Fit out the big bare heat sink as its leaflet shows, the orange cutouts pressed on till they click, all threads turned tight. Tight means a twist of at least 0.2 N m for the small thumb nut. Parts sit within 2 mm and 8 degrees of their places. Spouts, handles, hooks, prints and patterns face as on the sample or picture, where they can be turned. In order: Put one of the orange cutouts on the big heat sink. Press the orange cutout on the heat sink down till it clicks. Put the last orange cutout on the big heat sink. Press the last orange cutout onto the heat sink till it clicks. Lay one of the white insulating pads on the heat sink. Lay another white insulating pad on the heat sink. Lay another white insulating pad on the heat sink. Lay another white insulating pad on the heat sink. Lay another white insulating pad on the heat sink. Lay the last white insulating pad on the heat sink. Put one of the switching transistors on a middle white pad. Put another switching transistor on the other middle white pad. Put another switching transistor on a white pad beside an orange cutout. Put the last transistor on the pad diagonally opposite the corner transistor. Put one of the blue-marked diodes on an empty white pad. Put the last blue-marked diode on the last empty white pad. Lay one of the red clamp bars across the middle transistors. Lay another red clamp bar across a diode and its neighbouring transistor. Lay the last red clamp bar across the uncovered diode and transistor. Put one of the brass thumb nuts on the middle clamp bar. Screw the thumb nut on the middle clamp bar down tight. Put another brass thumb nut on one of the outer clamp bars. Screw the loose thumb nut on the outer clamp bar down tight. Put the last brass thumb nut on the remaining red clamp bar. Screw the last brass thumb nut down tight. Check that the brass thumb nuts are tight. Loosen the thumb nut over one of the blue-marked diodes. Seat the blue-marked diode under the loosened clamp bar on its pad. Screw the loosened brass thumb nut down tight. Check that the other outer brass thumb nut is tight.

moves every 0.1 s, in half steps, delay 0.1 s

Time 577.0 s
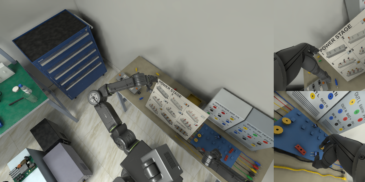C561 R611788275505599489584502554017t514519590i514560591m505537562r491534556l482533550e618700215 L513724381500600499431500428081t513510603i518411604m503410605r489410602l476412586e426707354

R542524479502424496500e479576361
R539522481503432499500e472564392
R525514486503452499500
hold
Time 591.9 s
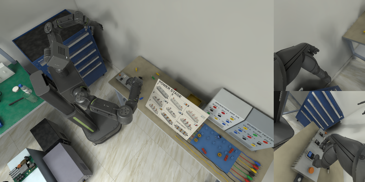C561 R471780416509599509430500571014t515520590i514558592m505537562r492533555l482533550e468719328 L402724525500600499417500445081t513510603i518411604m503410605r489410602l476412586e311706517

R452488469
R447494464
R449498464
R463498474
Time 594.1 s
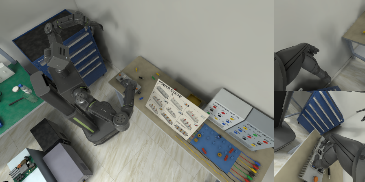C561 R461773407509599508430500571014t515520590i514558592m505537562r492534555l482533550e464719316 L402724523500600499417500444081t513510603i518411604m503410605r489410602l476412586e312706515

B502468504
B502463505
B502458505
B503453506
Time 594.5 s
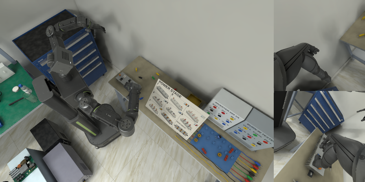C561 R469773398509599508429500570014t515520590i514558592m505537562r492534555l482533550e473719308 L409724514500600499418500443081t513510603i518411604m503410605r489410602l476412586e319706504

B503449506
B504444507
B504440508
B504436509
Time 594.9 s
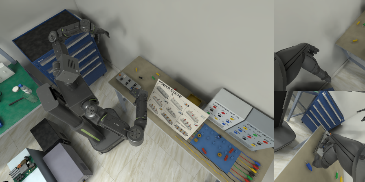C561 R481773384508599508428500569014t515520590i514558592m505537562r492534555l482533550e487719293 L419724498500600499419500442081t513510603i518411604m503410605r489410602l476412586e329706487

B504433509
B504430508
B505427509
B505425509
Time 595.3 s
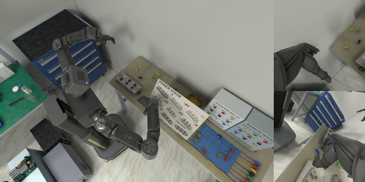C561 R497773366508599509426500567014t515520590i514558592m505537562r492534555l482533550e506719275 L433724478500600499420500440081t513510603i518411604m503410605r489410602l476412586e343706465

B505424510
B505423510
B505422510
B505421510
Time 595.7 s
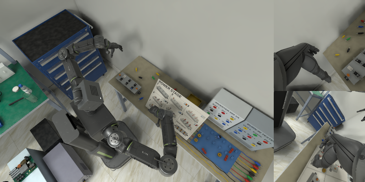C561 R517773345508599509424500565014t515520590i514558592m505537562r492534555l482533550e528719255 L450724456500600499422500438081t513510603i518411604m503410605r489410602l476412586e360706440

B505422510
B505422510
B505424510
B505425509
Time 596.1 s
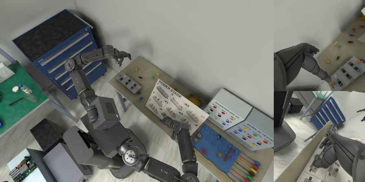C561 R538773324508599509422500563014t515520590i514558592m505537562r492534555l482533550e551719235 L468724433500600500423500436081t513510603i518411604m503410605r489410602l476412586e379706415

B505427509
B505430509
B505433509
B504436508
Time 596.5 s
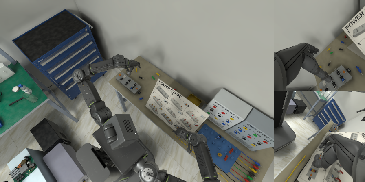C561 R559773305507599509421500561014t515520590i514558592m505537562r492534555l482533550e574719216 L485724412500600500425500434081t513510603i518411604m503410605r489410602l476412586e396706392

B503439508
B503444507
B503448506
B503453506
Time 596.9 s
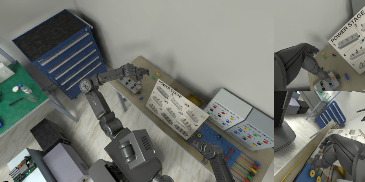C561 R576773290507599510419500559014t515520590i514558592m505537562r492534555l482533550e593719201 L500724395500600500427500432081t513510603i518411604m503410605r489410602l476412586e412706373

B503458506
B503463505
B502468504
B501474503
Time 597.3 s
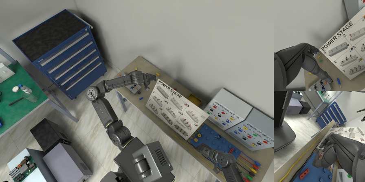C561 R588773279507599510419500558014t515520590i514558592m505537562r492534555l482533550e607719191 L511724383500600500428500431081t513510603i518411604m503410605r489410602l476412586e423706360

B501480502
B501486502
B501491501
hold
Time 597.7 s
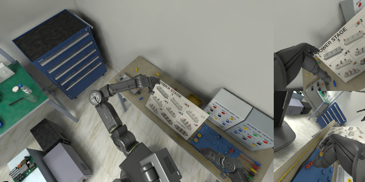C561 R595773274507599510418500557014t515520590i514558592m505537562r492534555l482533550e614719186 L516724377500600500428500430081t513510603i518411604m503410605r489410602l476412586e429706353

hold
hold
hold
hold
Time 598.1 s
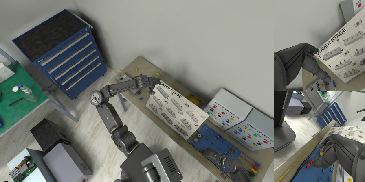C561 R595773274507599510418500557014t515520590i514558592m505537562r492534555l482533550e614719185 L517724377500600499428500430081t513510603i518411604m503410605r489410602l476412586e429706353

hold
R513506510500508500500t500499500i500502500
R528512524500518500500
R552522544500532500500
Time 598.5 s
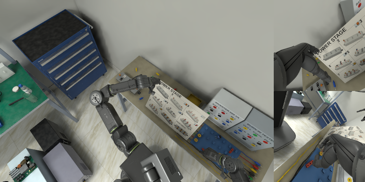C561 R596773274507599510419500558015t515520590i514559592m505537562r492534555l482533550e615719185 L517724377500600500428500430081t513510603i518411604m503410605r489410602l476412586e429706353

R573530561500544500500
R594538577501556498500e519502559
R605544587501562498500e520502571
R614546593501566498500e518498579
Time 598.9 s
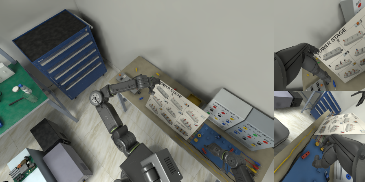C561 R607778283508599507434500575016t514519590i514560592m505537562r492534555l482533550e617719192 L517724377500600500428500430081t513510603i518411604m503410605r489410602l476412586e429706353

R614548593501568498500e516502589
R605542587502564496500e512502592
R593538576502556496500e508504587
R571528560502544496500
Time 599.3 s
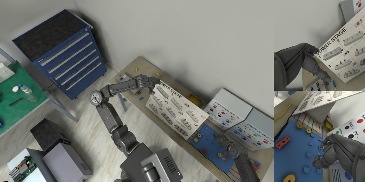C561 R623785297510599503462501593016t514519590i514560592m505537562r492534555l482533550e620720206 L517724377500600500428500430081t513510603i518411604m503410605r489410602l476412586e429707353

R553520542504532497500
R529510522
R514504509
R504500500501504498500
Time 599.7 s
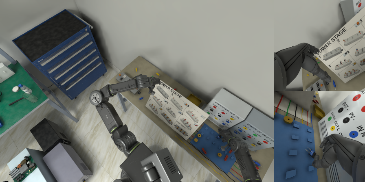C561 R636790307511599501487500599016t514519590i514560592m505537562r492534555l482533550e620721216 L517724377500600499428500430081t513510603i518411604m503410605r489410602l476412586e429706353

R501500498
hold
hold
R498506499
